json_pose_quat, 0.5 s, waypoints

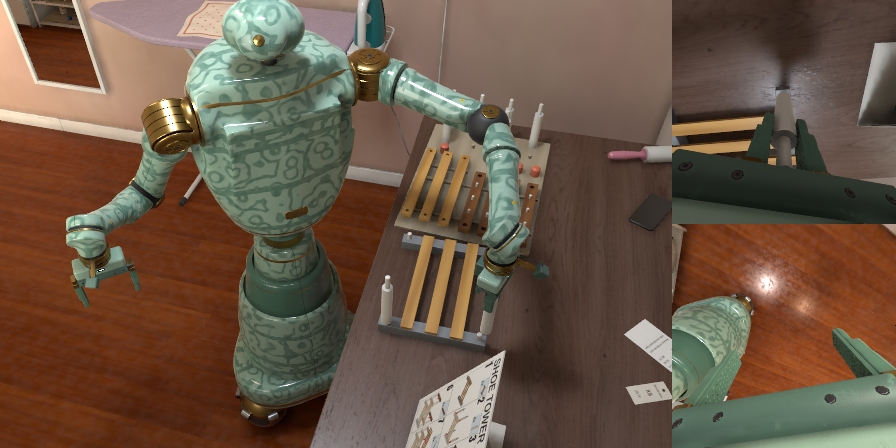R 139 -479 120, 0 0 -100, 0 -100 0, 110. L 579 296 176, 0 0 -100, 53 -85 0, 25. Base. Camera 1288 -349 1305, -67 27 -70, 40 92 -3
{"right": {"position": [0.139, -0.479, 0.120], "rotation": [0.000, -1.000, 0.000, 0.000], "gripper": 0.110}, "left": {"position": [0.579, 0.296, 0.176], "rotation": [0.001, -0.962, -0.273, -0.002], "gripper": 0.025}, "base": [0.000, 0.000, 0.000]}

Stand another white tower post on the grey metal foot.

{"left": {"position": [0.574, 0.291, 0.166], "gripper": 0.000}}
